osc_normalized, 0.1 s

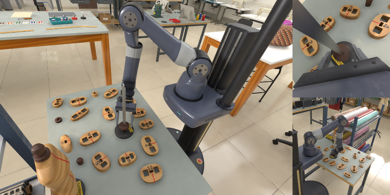R 419 -49 799, 33 57 -75, 87 -50 1, 70. Base. Camera 595 447 1448, -39 -65 -65, -89 45 9

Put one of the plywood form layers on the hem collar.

[-0.002, -0.008, 0.010, 0.000, 0.000, 0.000, -0.27, 0.000, 0.000, 0.000]
